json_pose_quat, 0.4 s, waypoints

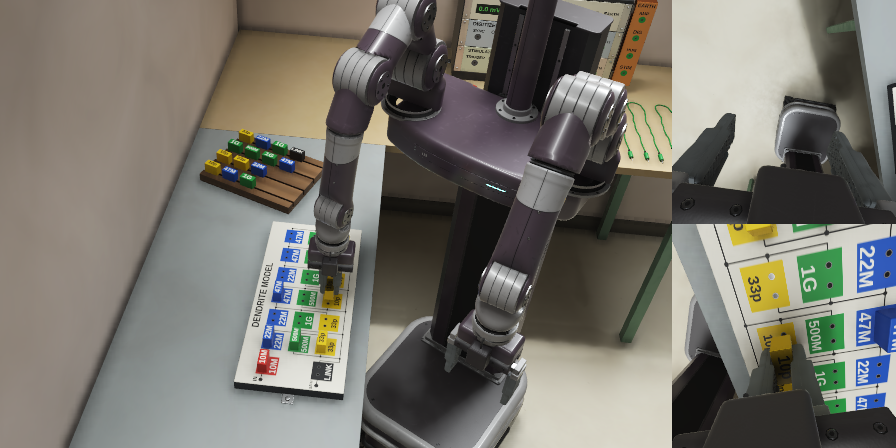R 353 -172 69, -1 0 -100, 51 -86 0, 18. L 503 242 252, 0 0 -100, 0 -100 0, 94. Base. Camera 1270 464 1270, -61 -42 -67, -60 80 4
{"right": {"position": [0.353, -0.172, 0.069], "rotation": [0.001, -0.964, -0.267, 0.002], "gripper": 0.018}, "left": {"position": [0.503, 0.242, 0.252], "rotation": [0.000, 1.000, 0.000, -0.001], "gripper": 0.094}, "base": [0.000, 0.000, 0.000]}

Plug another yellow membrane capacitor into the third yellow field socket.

{"right": {"position": [0.353, -0.172, 0.067], "gripper": 0.000}, "left": {"rotation": [0.000, 1.000, 0.000, -0.002]}}
